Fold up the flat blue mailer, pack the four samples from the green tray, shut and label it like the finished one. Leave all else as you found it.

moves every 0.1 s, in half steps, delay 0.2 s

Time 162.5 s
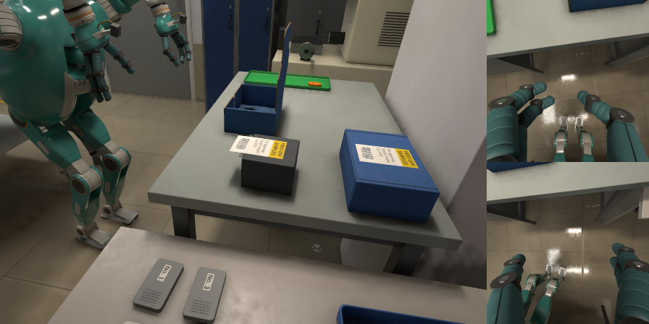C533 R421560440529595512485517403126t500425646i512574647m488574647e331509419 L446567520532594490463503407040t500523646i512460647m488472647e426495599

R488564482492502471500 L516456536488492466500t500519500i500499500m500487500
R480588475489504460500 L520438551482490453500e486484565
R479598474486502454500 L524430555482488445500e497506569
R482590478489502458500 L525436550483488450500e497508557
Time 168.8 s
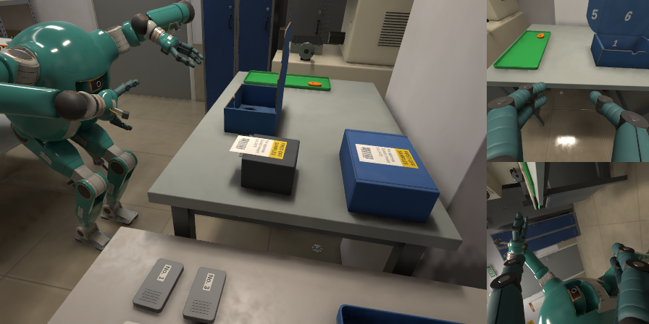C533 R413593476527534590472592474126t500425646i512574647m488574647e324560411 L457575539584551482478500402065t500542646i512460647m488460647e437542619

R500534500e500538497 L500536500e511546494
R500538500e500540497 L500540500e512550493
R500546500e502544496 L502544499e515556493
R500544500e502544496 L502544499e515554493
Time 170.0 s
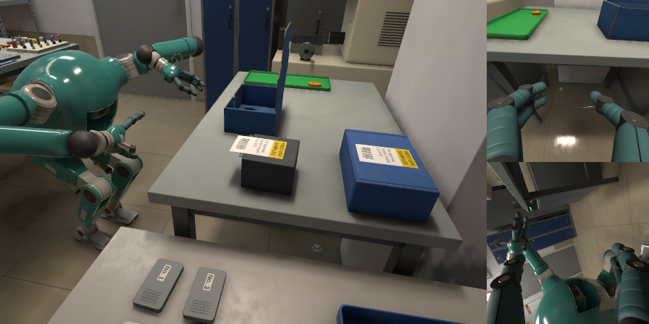C533 R413621475528534590472592474126t500425646i512574647m488574647e325588409 L457602539584551481478500402065t500542646i512460647m488460647e447577614

R500538500e502534499 L500538500e512544490
R500534500e502534499 L500534500e511536491
R500538500e502538499 L500540500e511538491
R500544500e502538499 L500544500e509534492
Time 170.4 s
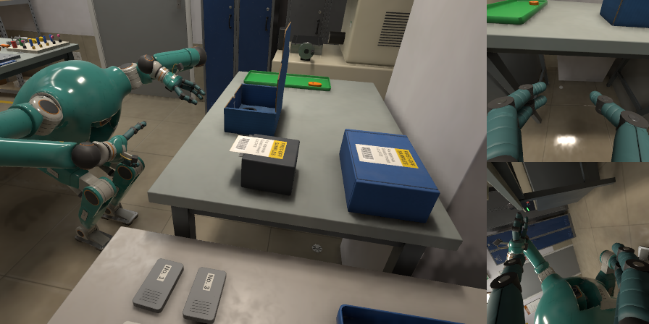C533 R413629476528534590472592474126t500425646i512574647m488574647e325596408 L457611539584551481478500402065t500542646i512460647m488460647e450587612

R500542500e502534499 L500542500e508530494
R498538501e502530499 L502538499e508530494
R498534501e500528500 L504536499e508530494
R500534500e501526502 L506538498501500502500e509534495
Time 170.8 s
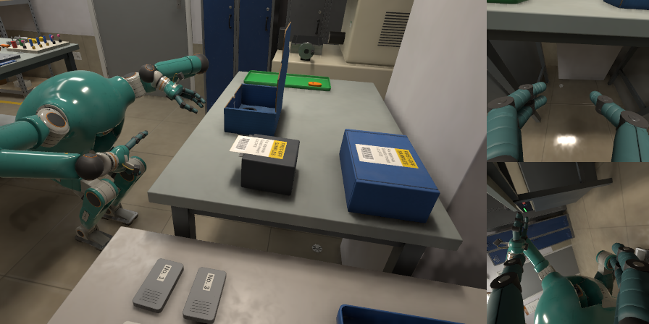C533 R413639476527534590472592474126t500425646i512574647m488574647e326604408 L457620539584550481478500402065t500542646i512460647m488460647e452595611

R500536500e501526502 L507542497e511540494
R498536501499500498500e501524502 L509540495500500503500e511540494
R498528501e501520502 L507530497e507532497
R500522500e501516502 L504520499e505524496
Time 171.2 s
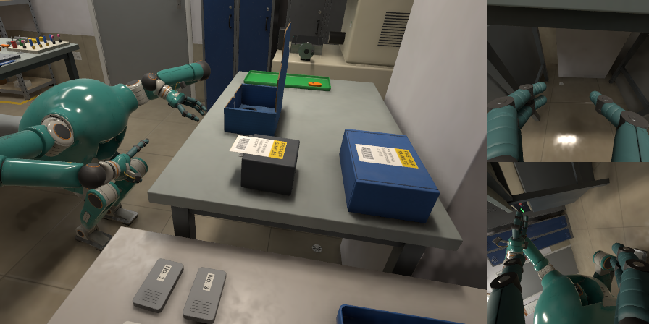C533 R413646476528534590472592474126t500425646i512574647m488574647e326609408 L459629538584552482479500402065t500542646i512460647m488460647e454603610

R500520500e501512502 L503514500e503516497
R500512500
R497506500 L500502500
hold
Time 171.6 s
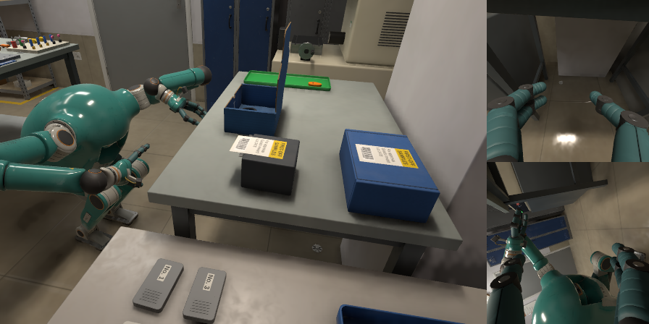C533 R413650476528534590473592474126t500425646i512574647m488574647e326612408 L459632538584552482478500402065t500542646i512460647m488460647e455607609

R500502500
hold
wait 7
L517534505502500509500t500501500i500498500m500498500e493500523
L534568511505500519500e494518543
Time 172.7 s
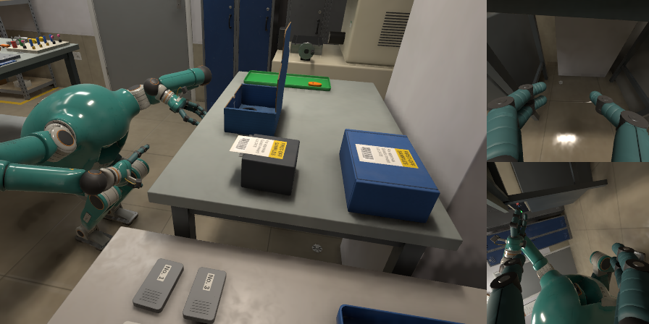C533 R413651476528534590473592473126t500425646i512574647m488574647e326612408 L459632538583552482478500402065t500542646i512460647m488460647e455607609

L548590518504500525500e496542555
L552606523506498526500e496550552
L544610532506496526500e493546555
L535610541503494523500e490550557
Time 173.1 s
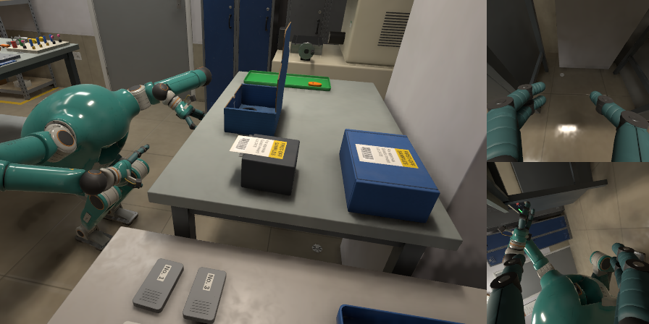C533 R413651476528534590473592474126t500425646i512574647m488574647e326612408 L467648541575564484479500402067t500543646i512458647m488458647e454614620

L526610551502492522500
L519610559502490519500
L513604564501486517500
L510604566501486517500
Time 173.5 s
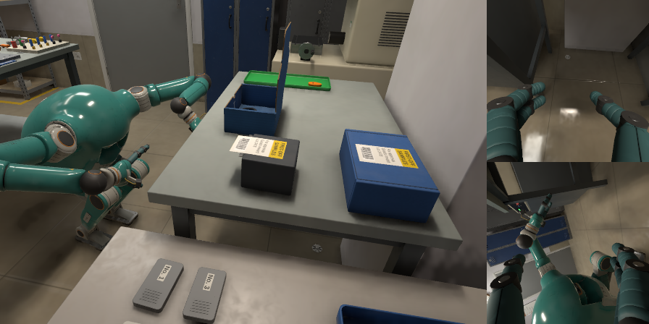C533 R413651476528534590473592474126t500425646i512574647m488574647e326612409 L474673551563577490484500401067t500543646i512458647m488458647e450624632

L510604566503486516500
L508604568503486516500
L505602570500484516500e476516534
L502598576500484513500e477510532
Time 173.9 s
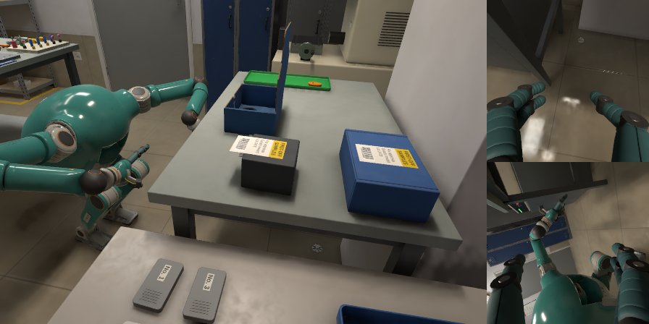C533 R413651476528534590473592474126t500425646i512574647m488574647e326612409 L476697566554584498495500400067t500543646i512458647m488458647e445630641

L499594581500482510500e477510532
L497590585499480511500e475510530
L493584590498480510500e474504529
L490582593498480507500
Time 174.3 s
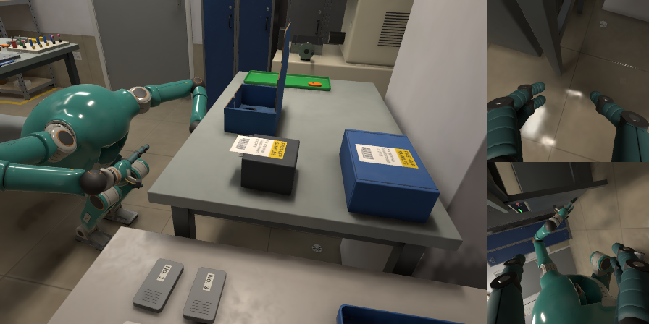C533 R413651476528534590473592474126t500425646i512574647m488574647e326612408 L476719583545589504509500400067t500543646i512458647m488458647e440633648

L489582594499480506500
L489582594498480507500
L489582594498480507500
L487580593498480507500
